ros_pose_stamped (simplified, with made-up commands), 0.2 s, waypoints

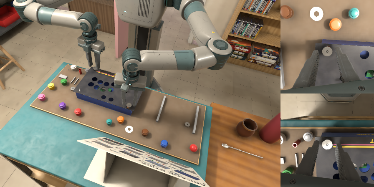R 456 -119 103, 0 0 -100, 13 99 0, 38. L 620 150 105, 1 0 -100, 22 -98 0, 38. Base. Camera 1128 320 825, -62 -15 -77, -32 94 8
right_pose: {position: {x: 0.4559, y: -0.1193, z: 0.1027}, orientation: {x: -0.067, y: -0.998, z: 0.000, w: 0.001}}
right_gripper: {position: 0.0381}
left_pose: {position: {x: 0.6197, y: 0.1504, z: 0.1054}, orientation: {x: 0.994, y: 0.110, z: 0.002, w: 0.001}}
left_gripper: {position: 0.0382}
base: {forward: 0.0000, left: 0.0000, turn_left: 0.000}

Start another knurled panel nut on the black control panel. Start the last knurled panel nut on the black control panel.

right_pose: {position: {x: 0.4752, y: -0.1290, z: 0.1101}, orientation: {x: 0.086, y: -0.996, z: 0.000, w: 0.001}}
right_gripper: {position: 0.0411}
left_pose: {position: {x: 0.6154, y: 0.1822, z: 0.1162}, orientation: {x: 0.985, y: 0.174, z: 0.002, w: 0.000}}
base: {forward: 0.0000, left: 0.0002, turn_left: 0.000}
